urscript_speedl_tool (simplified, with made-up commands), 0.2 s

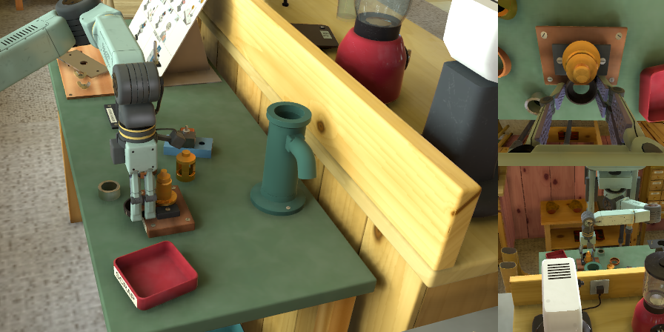R -154 677 893, 0 100 0, 36 0 -93, 52. Camera 718, 4 54 84, 100 -8 0

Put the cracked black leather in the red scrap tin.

speedl(in_tool([-0.011, -0.001, -0.003, 0.00, 0.00, 0.00]), a=5)
rq_move(149)
